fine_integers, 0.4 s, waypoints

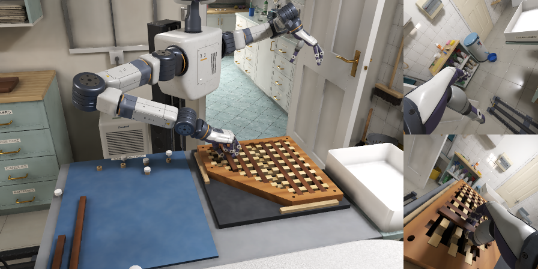R 408 -271 59, 21 19 -96, 63 72 28, 13, tips 14 33 123, 23 61 124, 6 60 125, -10 43 56, -22 42 51. L 450 299 279, 1 0 -100, -96 -30 0, 96, tips 15 12 123, 21 -106 124, 4 -106 125, -13 -107 122, -28 -104 102. Base. Camera 921 -1163 700, -51 72 -48, 81 58 1
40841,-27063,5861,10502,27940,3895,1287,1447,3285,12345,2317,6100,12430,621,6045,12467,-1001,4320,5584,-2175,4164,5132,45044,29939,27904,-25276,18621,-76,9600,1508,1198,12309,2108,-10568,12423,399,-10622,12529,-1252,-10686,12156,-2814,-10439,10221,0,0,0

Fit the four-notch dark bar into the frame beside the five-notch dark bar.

40704,-27355,5795,10723,28558,2162,0,1533,4974,11754,2247,5363,12243,573,5170,12070,-1013,4350,5559,-2105,4078,5211,45051,29975,27889,-25277,18622,-77,9600,1508,1197,12309,2108,-10568,12423,399,-10622,12529,-1252,-10686,12156,-2814,-10439,10221,-16,-16,1
